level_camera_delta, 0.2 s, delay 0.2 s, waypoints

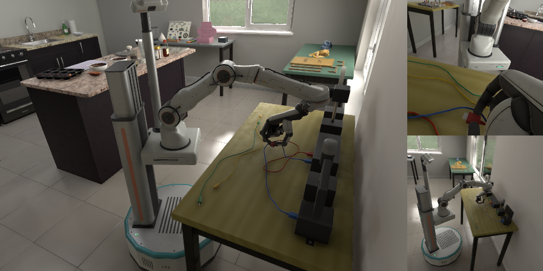R 296 649 1038, -23 91 -34, -82 0 57, 5, tips 24 48 154, 25 84 157, 9 63 89, -14 59 80, -31 59 73. Base. Camera 681, -2 49 87, 100 4 0

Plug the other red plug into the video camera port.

R497486523498482501495t501510496i502490495m500501499r499501499l501499500 B500500500
